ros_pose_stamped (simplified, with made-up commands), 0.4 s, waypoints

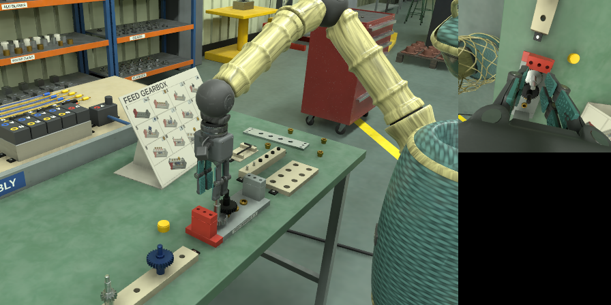R 604 61 964, 0 0 -100, 94 -33 0, 34. Base. Camera 305 977 1527, 25 -87 -44, -95 -29 4
pose: {position: {x: 0.6043, y: 0.0615, z: 0.9640}, orientation: {x: -0.815, y: -0.579, z: 0.001, w: 0.000}}
gripper: {position: 0.0340}
base: {forward: 0.0000, left: 0.0000, turn_left: 0.000}

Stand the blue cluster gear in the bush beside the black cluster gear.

pose: {position: {x: 0.6425, y: 0.2054, z: 0.9632}, orientation: {x: -0.815, y: -0.579, z: -0.001, w: 0.001}}
gripper: {position: 0.0346}
base: {forward: -0.0001, left: 0.0000, turn_left: 0.000}
